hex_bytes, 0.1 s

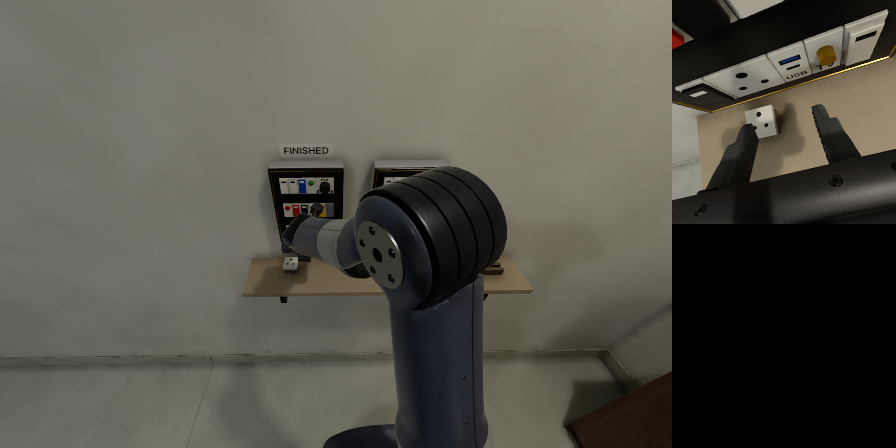R -85 531 530, -9 79 61, 100 9 3, 54. Base. Camera 1459, 0 64 77, 100 0 0

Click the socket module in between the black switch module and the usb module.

7C37558A379B7947F3833800800800
